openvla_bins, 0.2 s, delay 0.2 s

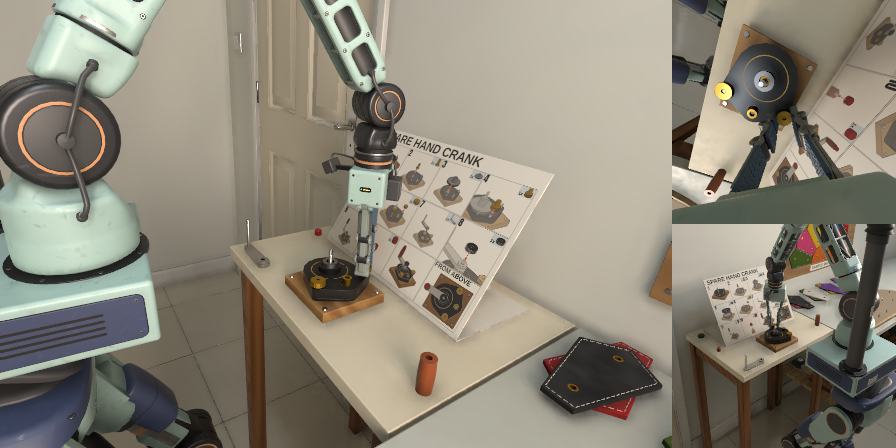R 53 68 735, -5 92 39, 28 -36 89, 23. Base. Camera 416, 5 -92 -39

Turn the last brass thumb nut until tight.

128 128 128 123 211 164 26 128 128 128
